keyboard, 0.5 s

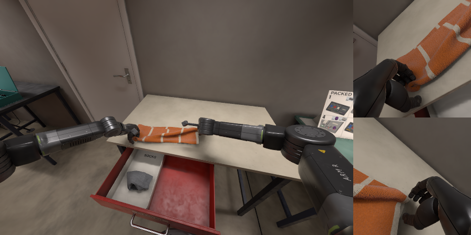R 150 530 526, 5 98 21, 21 -21 95, 36, tips 15 21 125, 21 72 125, 4 72 126, -13 73 122, -27 75 109. L -250 545 470, 0 100 1, -22 1 -98, 37, tips 15 -21 124, 21 -73 126, 4 -73 126, -13 -73 122, -27 -75 109. Base. Camera 712, 0 63 78, 100 0 0

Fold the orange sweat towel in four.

R> d1 r19 s67 k8 j2 L> a17 r42 w16 i1 index 0 3 -1
